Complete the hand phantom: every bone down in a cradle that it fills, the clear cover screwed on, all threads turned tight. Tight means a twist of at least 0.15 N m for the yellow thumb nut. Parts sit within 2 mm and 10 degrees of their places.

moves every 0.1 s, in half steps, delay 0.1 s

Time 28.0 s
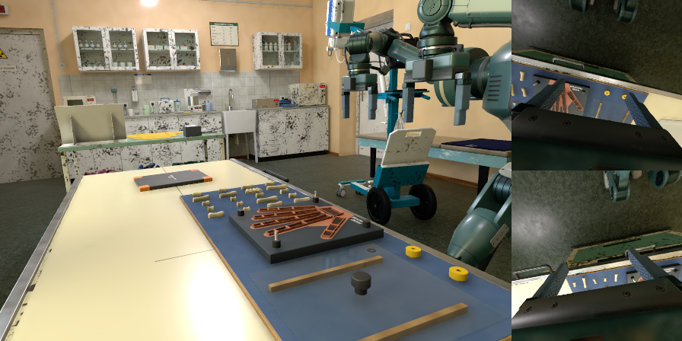C513 R582519514501600500539500408110e623455576 L591518422500600501539500408110e642476369

hold
B503499500
B511495499
B523490499
B534485498
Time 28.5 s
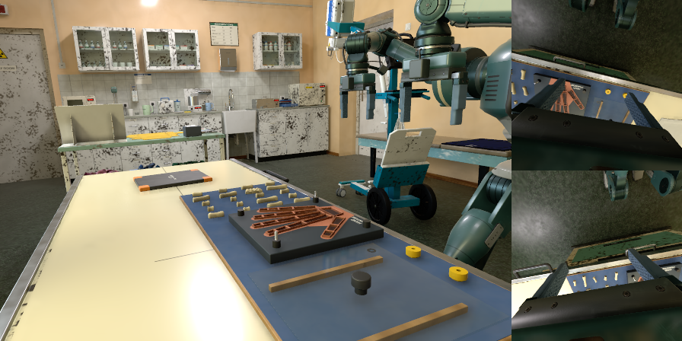C513 R579519514500600500539500408110e621455576 L588517422500600501539501408110e640476369

B543481498
B549478497
B554476497
B557475497
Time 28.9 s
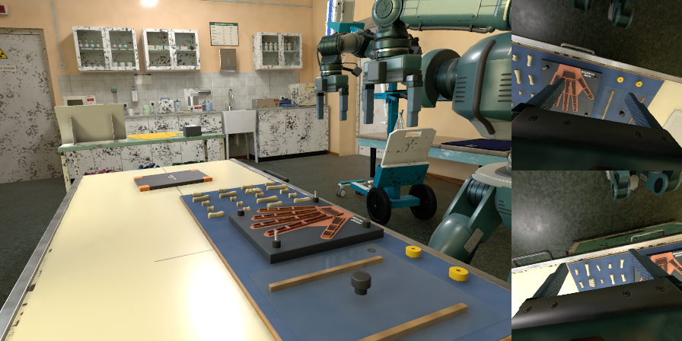C513 R558519515500600500538500408110e602455577 L566517423500600501539500408110e620476369

B558475497
B556475496
B552477497
B546480498
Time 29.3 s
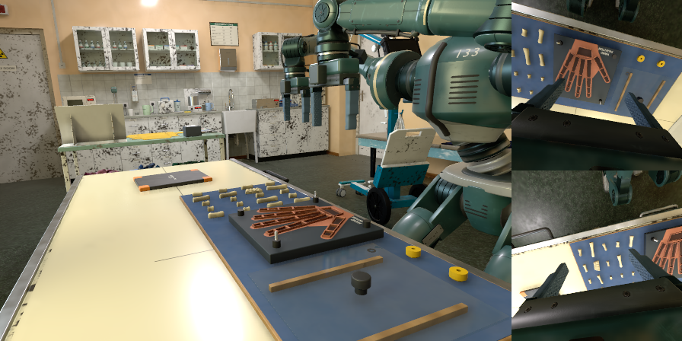C513 R530519517501600500537500407110e576455578 L538518425500600501538500407110e591476371

B538484498
B528488498
B517492499
B507496500
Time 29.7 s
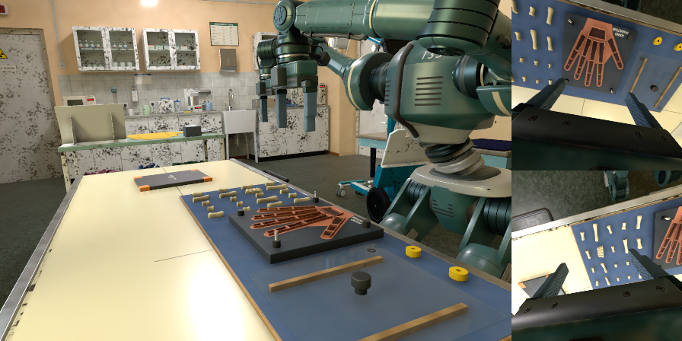C513 R513519518501600500537500407110e556455579 L520518426501600501537500407110e570476372

hold
hold
hold
hold
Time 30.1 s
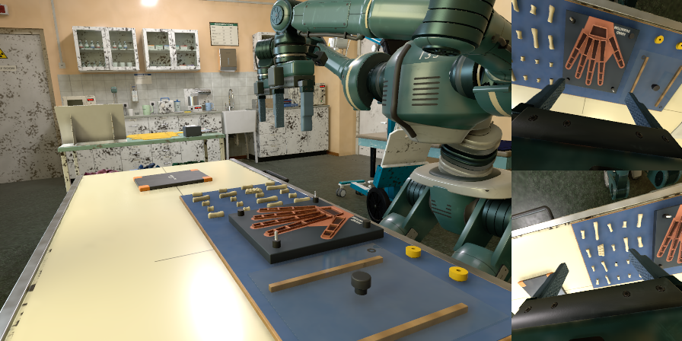C513 R513519518500600500537500407110e555455580 L520517426500600501537500407110e570476372

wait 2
R498500504500502500500
R497500510498504501500
R496502515498506501500e511508512
R494502519497510500500e514506512
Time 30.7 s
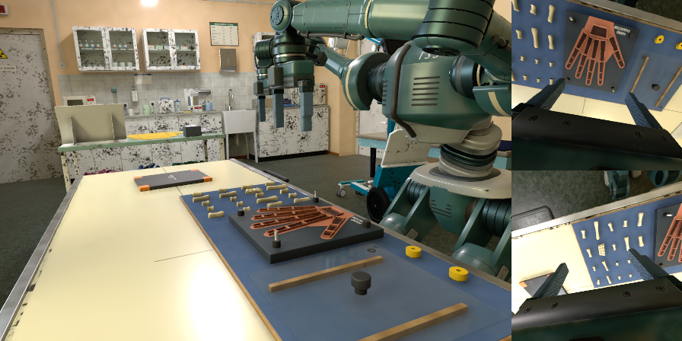C513 R513519519500600499536499407110e556456580 L520518426500600501537500407110e570476372

R494502522496512501500e516512515
R495506526496512501500e517518520
R494508529496512501500e518522521
R493510528493514500500e518524521
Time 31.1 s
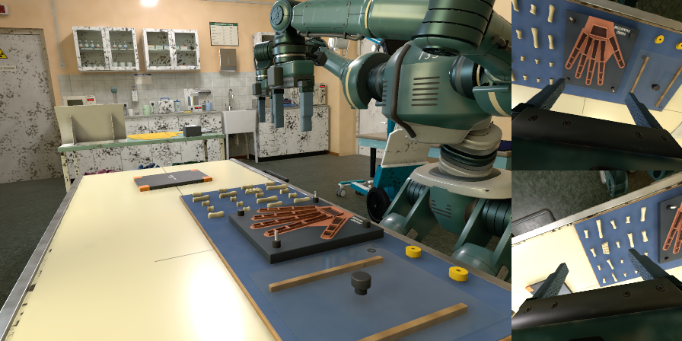C513 R511520524500600496528497404110e559459584 L520517426500600501537500407110e570476372

R493514528492514499500e520528523
R495518526492514499500e518532521
R496520525492514499500e516540521
R496524521490514497500e513542520
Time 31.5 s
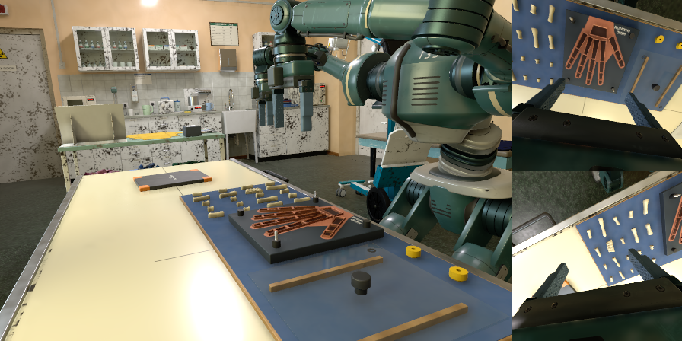C513 R510523530499600490518490402110e563465589 L520518426500600501537500407110e570476372

R496528515490512497500e508544517
R496532508489510496500e504550515
R497534500489508496500e497550510
R495534494491506494500e493548508
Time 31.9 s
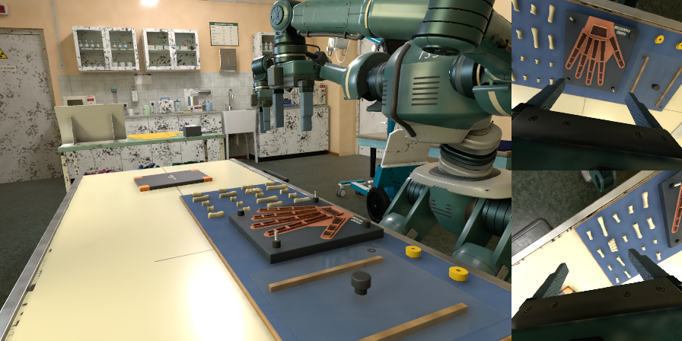C513 R509529533500598482508482402110e566475593 L520518426500600501537500407110e570476372

R494534485491504494500e484548502
R493534478492500496500e479548498
R494534472495498496500e474542495
R495530469496496495500e468536491
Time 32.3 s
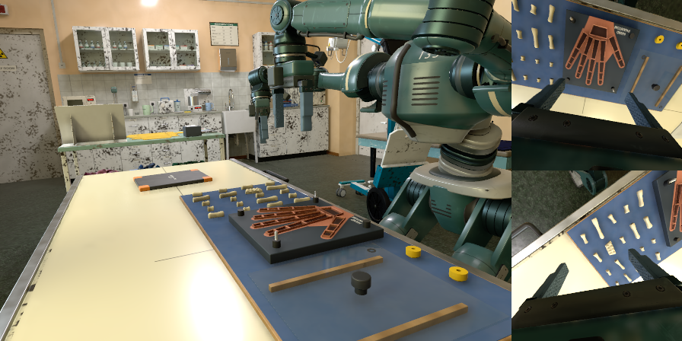C513 R508537529504597475505474403110e561488593 L520518426500600501537500407110e570476372

R492528466498494497500
R491524464499492498500e464530485
R491522462502492499500e463518480 Le501498502
R490518463504490499500e460510480
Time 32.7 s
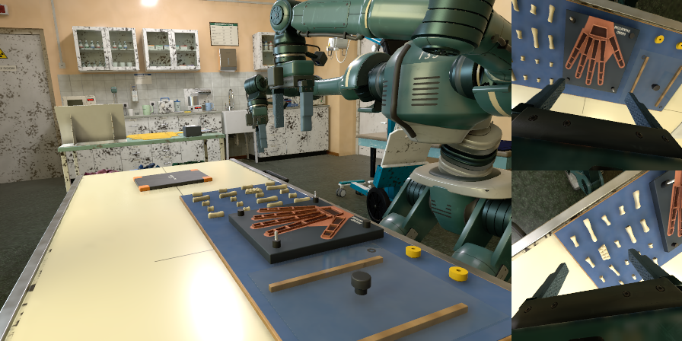C513 R506542523507596473509473404110e555493591 L520517426500600501537500407110e570476372

R488514464506490501500e456502475 Le502500499
R489512468508490501500e460498477
R489506476510490503500e465492476 Le502500499
R487504480511490504500e469486478 Le502498499
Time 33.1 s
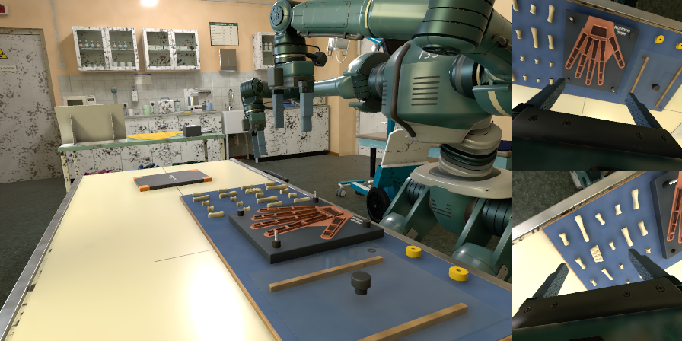C513 R504545515509597478516477404110e547494585 L520518426500600501537500407110e570476372

R485502484512492506500e472484479 Le502498499
R488500487512494506500e476482481 Le500500500
R487498492512494506500e480480483 Le500502500
R486496495512494506500e482478483
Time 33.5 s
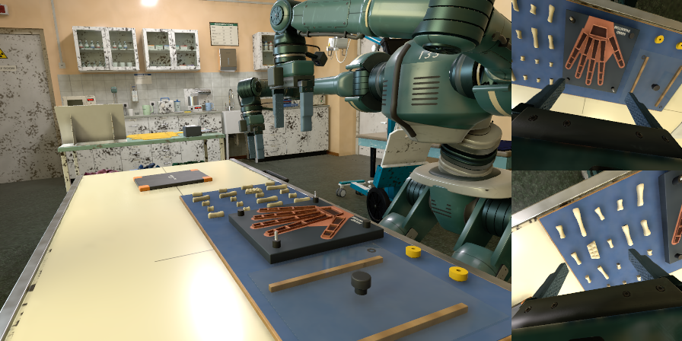C513 R501546511506599489523488403110e539490580 L520518426500600501537500407110e570476372

R489496498509496506500e486478485
R490496500509498506500e489484488
R490496500508498504500e491488492
R491496502507498502500e492486489
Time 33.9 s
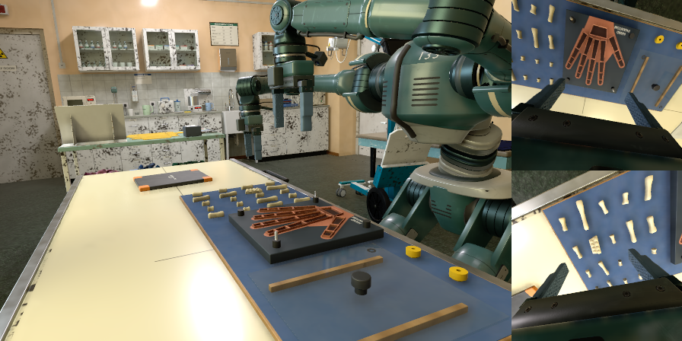C513 R498545511502600496526496404110e537487577 L520517426500600501537500407110e570476372

R492496503505498504500e496490495
Re498494497
hold
hold
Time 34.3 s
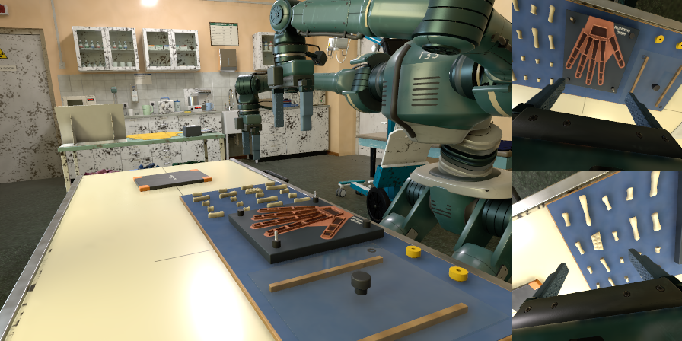C513 R497544511500600500527500404110e536484576 L520517426500600501537500407110e570476372

hold
hold
R497498500500496500460 L502500496500496500460
R496498498500488500460 L503500488500490500460
R498500497502470499460 L507500470500478500460
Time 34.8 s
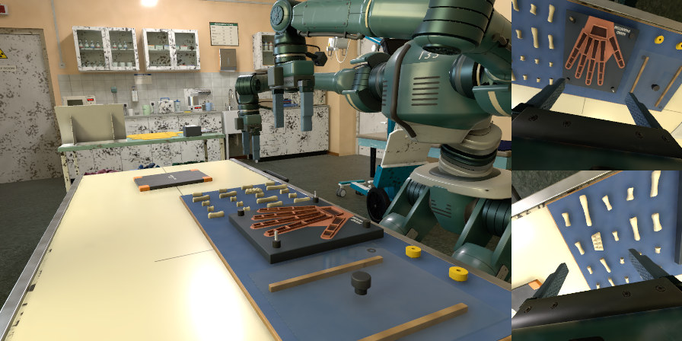C513 R497544511500600500528500404108e536484576 L520518426500600501538500408110e570476371

R499500498502452499460 L515500449500462500460
R502500499500432500460 L521500424500444500460
R503500500500416500460 L528500407500428500463
R501500502501406502467 L532500396500420500500
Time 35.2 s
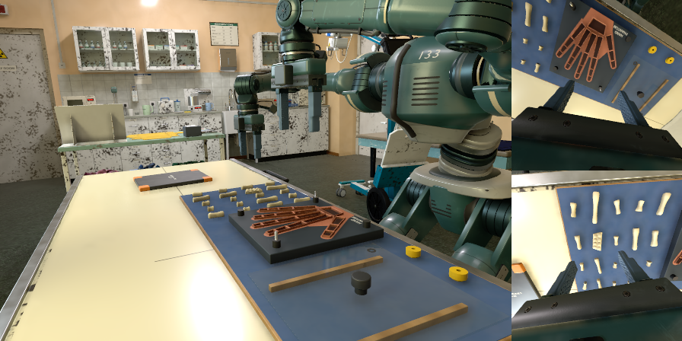C513 R496544511500600500560500420072e535485575 L523518415500600501563500422075e576476364

R500500500501402502500e501498502 L532500392500418500500
R502500499500402500500 L530504390500416500500
R502500499500402500500 L530510390500416500500
R500502500500402500500e501500502 L533522391500416500500
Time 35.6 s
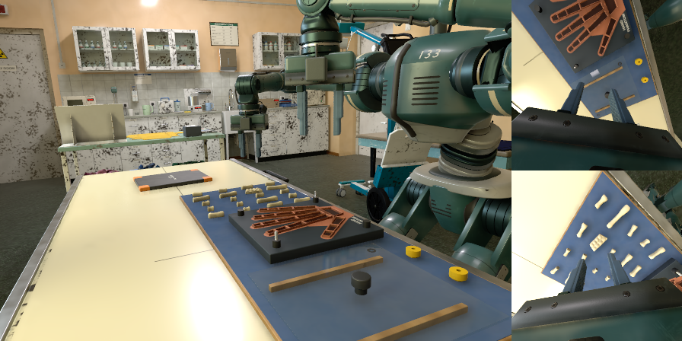C513 R497544511499600500598501480039e535485575 L530518391500600501596501473047e591478350

R500502500502402499500 L532534392499416498500
R500508500502402499500 L530548390499416498500
R500516500500402500500 L530556390500416500500
R500528500500402500500e500504500 L530562393500418500500
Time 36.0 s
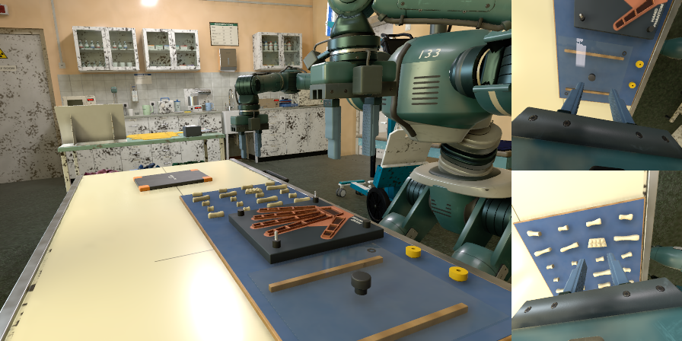C513 R497545511500600501586500552039e535485575 L537525367500600501593500537047e607482342

R501542502500402500500e499504498 L529564399500422500500e554520485
R498554501500402500500e497512500 L526560411500432500500
R498562501500406500500e494516495 L520550430498446501500
R500562500500416500500e492514493 L514540455500464500500
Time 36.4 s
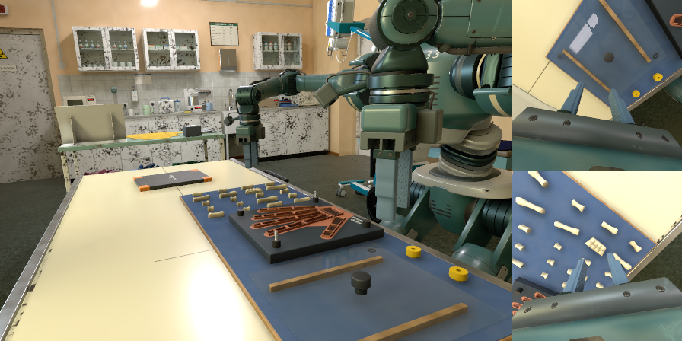C513 R497555511500600500519500598039e534488575 L544540343500600501553499585047e619488338

R500556500500432500500 L506528475500480500500
R500544500500454500500 L503514490
R500532500500474500500 L502506499
R500518500
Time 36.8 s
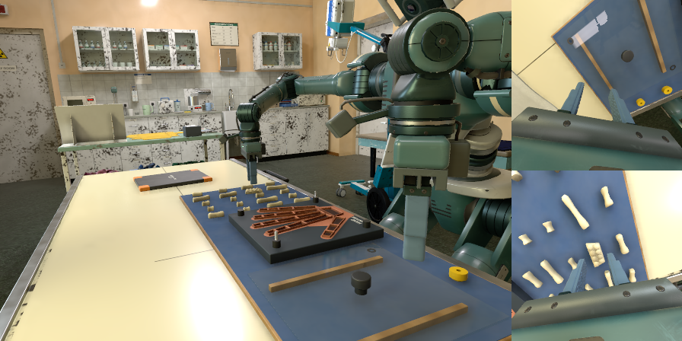C513 R497566511500600500477500597039e533490573 L546545338500600501541499591047e621489338

R500508500500498500500 L498500501
R500502500
hold
R500500500
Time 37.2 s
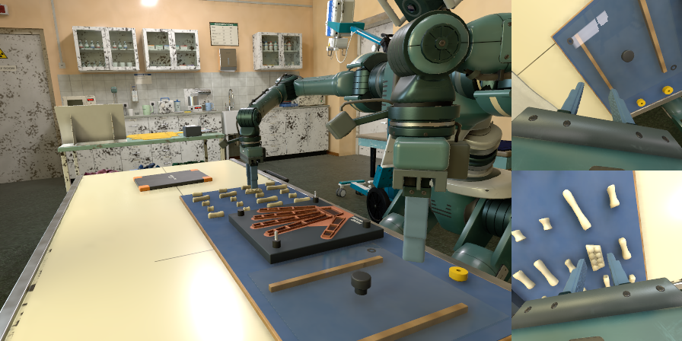C513 R497569511500600500472500596039e533491573 L545546338500600501541500591047e621489338

hold
R500502500
R502510499
R502516499498500501497
R502516499
R502514499
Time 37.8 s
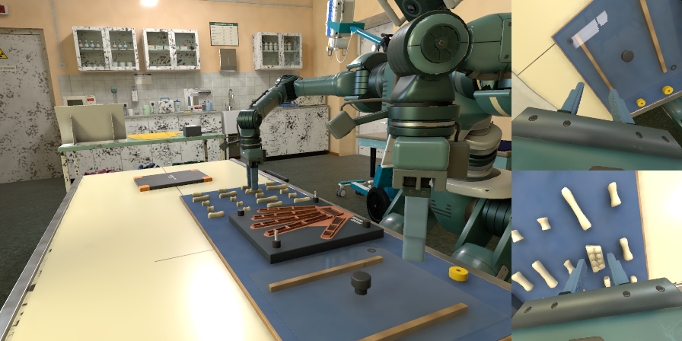C513 R497571511500600500473500596036e532492573 L545546338500600501541500591047e620489338

R500508500
R500504500500500500487
hold
hold
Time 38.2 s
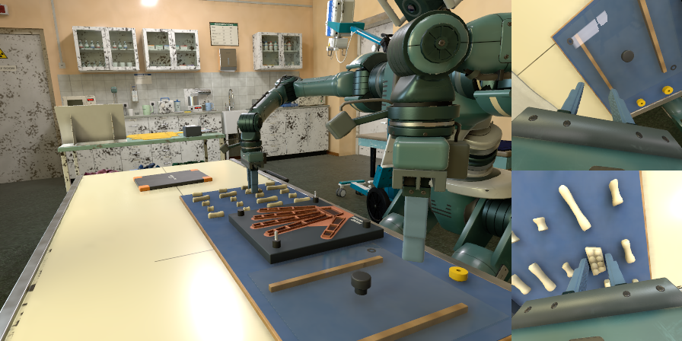C513 R497573511500600500473500596027e532492573 L545546338500600501541500591047e620489338

hold
R500498500
R500494500
R502484496500502500500
R511464484500508500500
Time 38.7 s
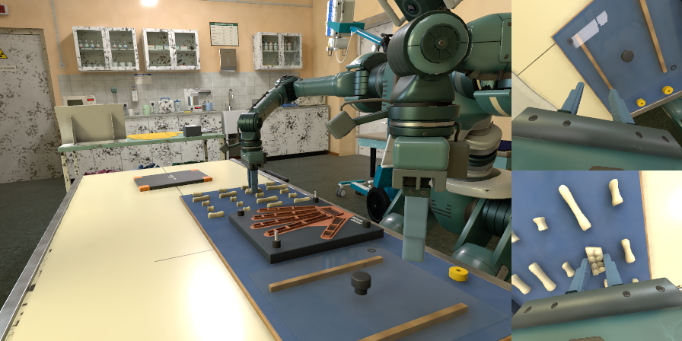C513 R497572510500600500473500596025e532492573 L545546338500600501541500591047e620489338

R522448469500518500500
R535446447500532500500e483478478
R548454427500542500500
R558472414502550499500
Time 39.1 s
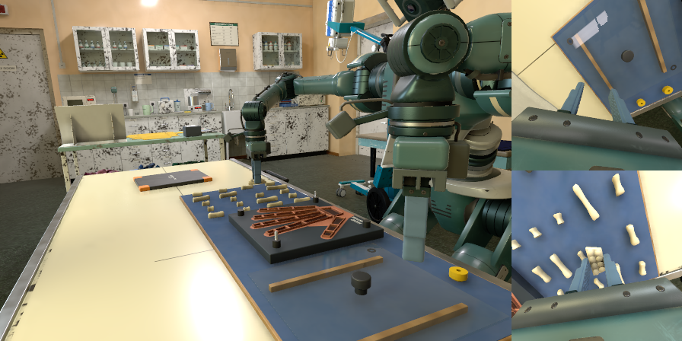C513 R503561502499600500491500600025e529488569 L545546338500600501541500591047e620490338

R562490406500556500500
R564500405500558500500
R566500404499558498500e456494411
R564500402499558498500e460492405
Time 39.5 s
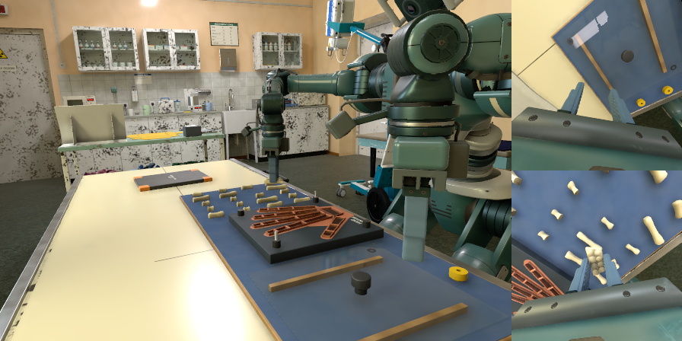C513 R515559484499600501526500597025e522487557 L545546338500600501541500591047e620490338

R563500403498558501500e466498401
R564502405498558501500e474504395
R564500405500558500500e482504386
R562500406499556498500e490504390
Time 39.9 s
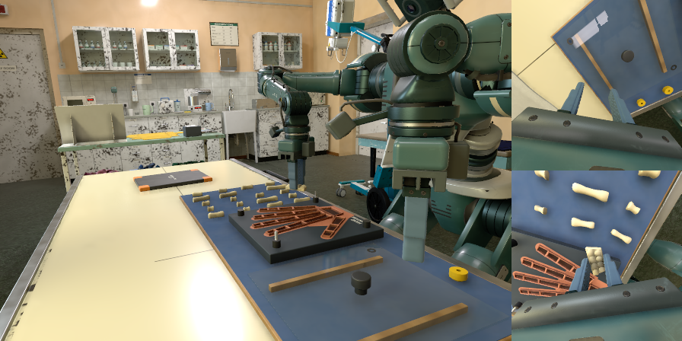C513 R531559460499600501568500573025e513487528 L545546338500600501541500591047e620490338

R559502411497554500500
R549508429498544501500
R535512447500532500500
R519518468499520498500
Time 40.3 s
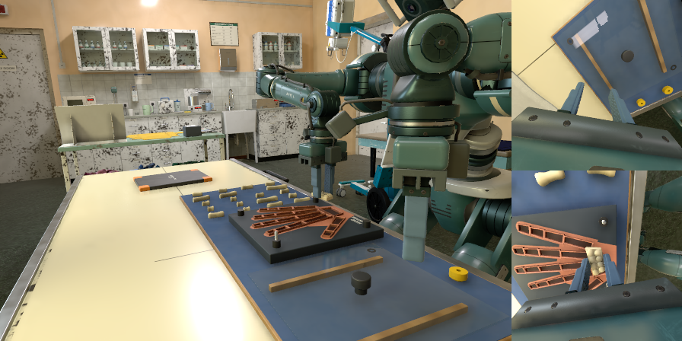C513 R542560444499600501588501547025e513488512 L545546338500600501541500591047e620489338

R509520486497510500500
R502516496
R500508500500500500500
hold
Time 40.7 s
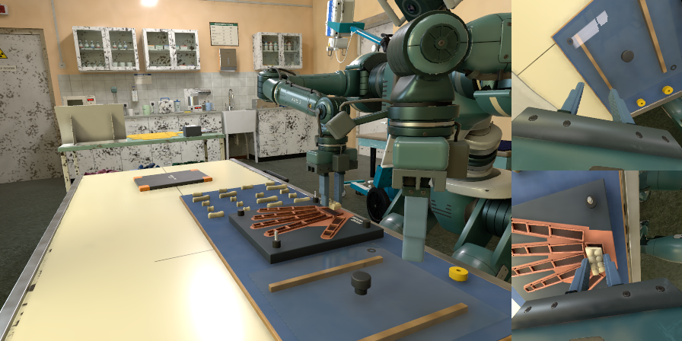C513 R545563440499600500593501538025e514491506 L545546338500600501541500591047e620489338

hold
R501508502
R503514500
R503514500
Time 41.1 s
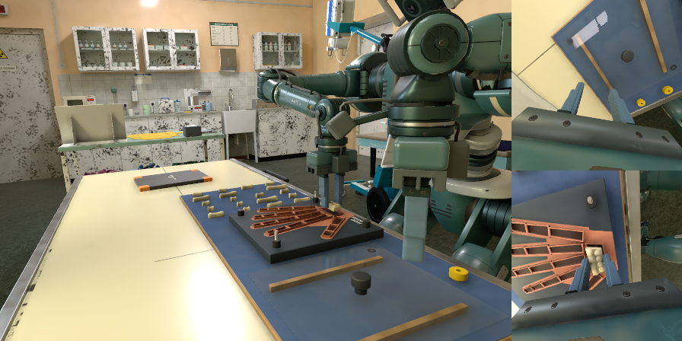C513 R545564440499600500593501538025e514492506 L545546338500600501541500591047e620489338

R500512500
R500508500
R500504500
hold
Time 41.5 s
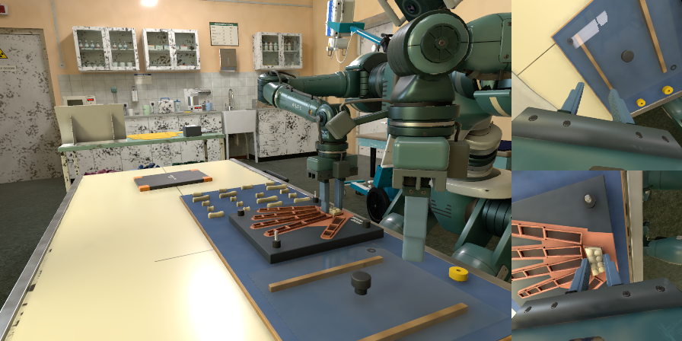C513 R545567440499600500593501538025e514493506 L545546338500600501541500591047e620489338

hold
R500504500500500500506
hold
hold
hold
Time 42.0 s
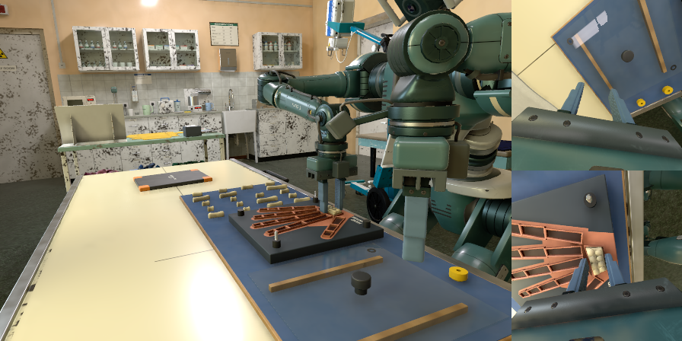C513 R545567440499600500593501538031e514493506 L545546338500600501541500591047e620489338

R501500502
R501494502502498499500
R496480505500492500500
R488464514500480500500
R475462526500462500494e494470539
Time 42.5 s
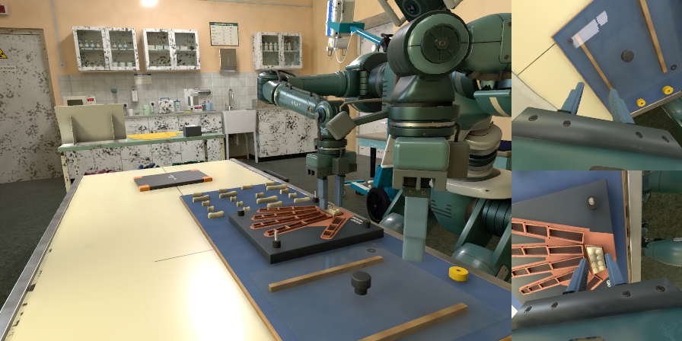C513 R545564441500600500591500542031e514492507 L545546338500600501541499591047e621489338

R463472537500442500500e493474555
R451486549500426500500e497486562
R446496558502414499500e498492571
R443498560502408499500
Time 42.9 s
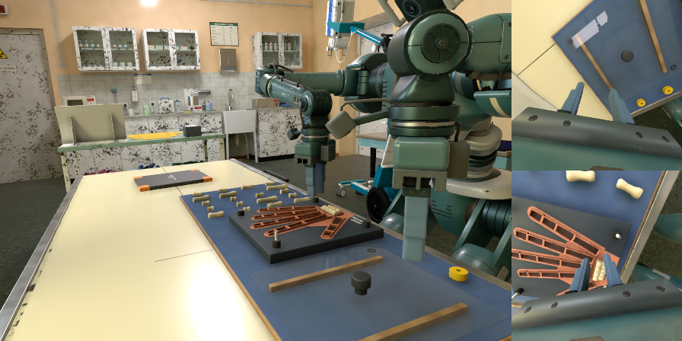C513 R536559450500600500561500579025e513487518 L545546338500600501541499591047e620490338

R441500561500406500500
R441506561500408500500
R441512559500410500500
R448520554501418502500e511502549
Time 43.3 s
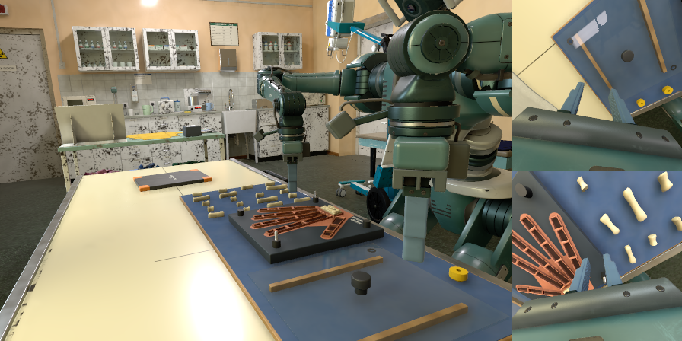C513 R523559463500600500497500600025e514487535 L545546338500600501541500591047e621489338

R458530544501430502500
R468534531500450500500
R482534519500470500500
R492524509500486500500
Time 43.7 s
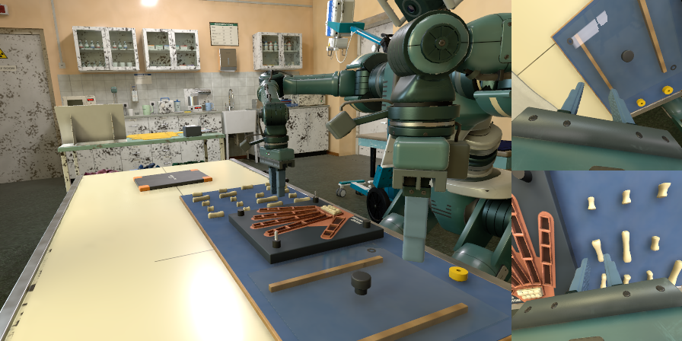C513 R514566472500600500453500588025e516489544 L545546338500600501541500591047e621489338

R498514504
R500506500501498502500
hold
R500500500500500500500
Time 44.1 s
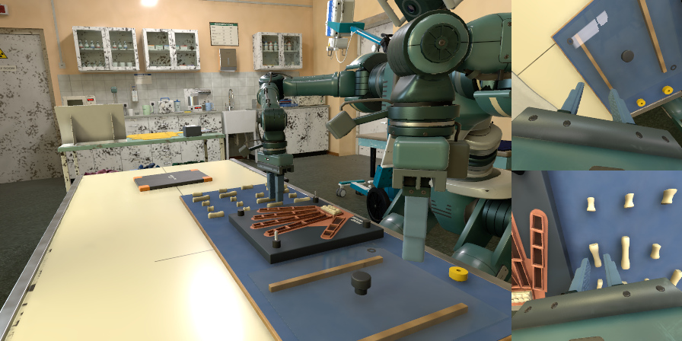C513 R514569472500600500449500586025e516491544 L545546338500600501541500591047e621489338

hold
R500500500
R502504499
R502514499
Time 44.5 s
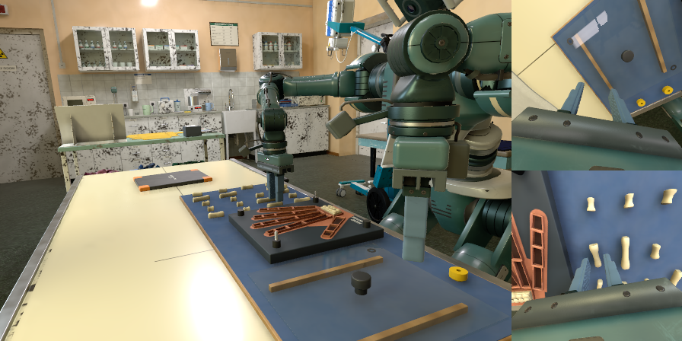C513 R514569472500600500449500586025e516491544 L545546338500600501541500591047e620489338

R500518500500500500497
R500516500
R500510500500500500496
hold
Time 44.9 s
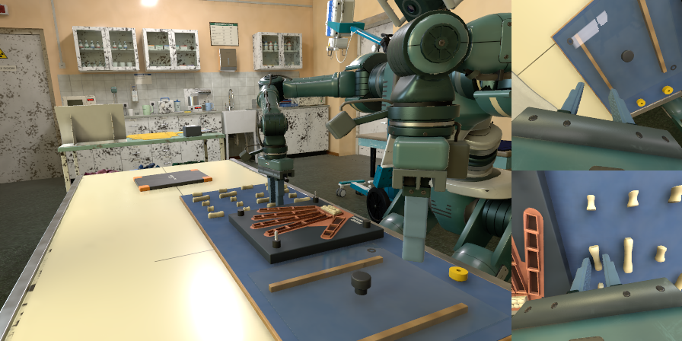C513 R514572472500600500449500586020e516493544 L545546338500600501541500591047e620489338

R498502501500500500489
hold
hold
R500500500
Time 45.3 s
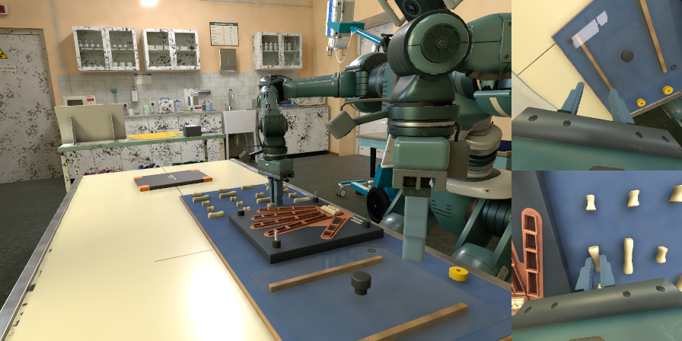C513 R514573472500600500449500586011e516493544 L545546338500600501541500591047e620489338

R500496500500502500500
R500490497
R504474492500510500500
R510452483500524500500
R520442470500544500500e495470476
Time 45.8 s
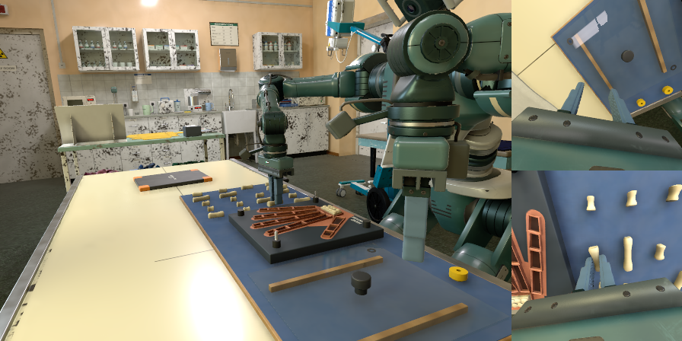C513 R514570472500600500452500588011e516492544 L545546338500600501541500591047e620489338

R529448456500566500500e491470462
R534466445500584500500
R538484437500594500500
R541496435500598500500
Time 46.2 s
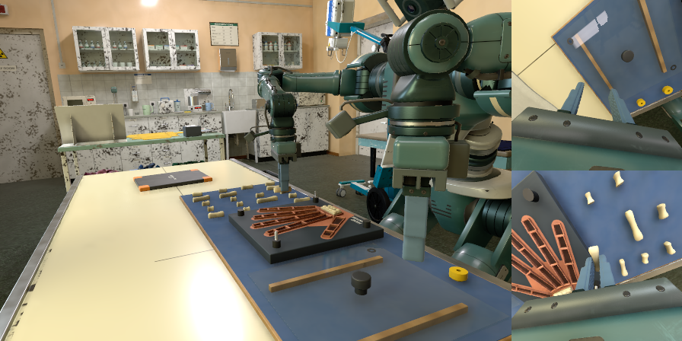C513 R520559463500600500497500600011e514487536 L545545338500600501541500591047e620489338

R541500435500600500500e493500428
R541502435500600500500e498496427
R540502433498600501500
R538500434498600501500
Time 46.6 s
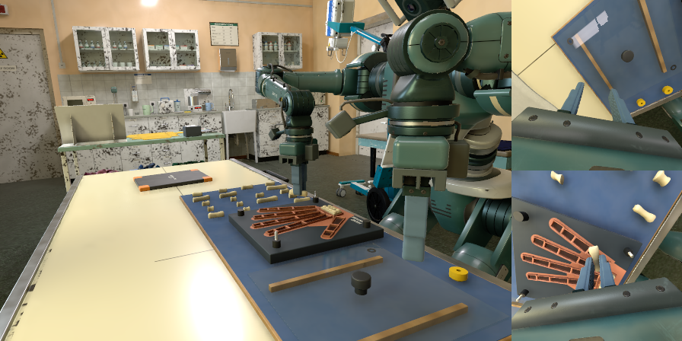C513 R529559448500600501566500575011e513487520 L545546338500600501541500591047e620489338

R539498436497600500500
R541500435499600498500e511502432
R539502436500598500500e516500428
R535504444500586500500e518500437
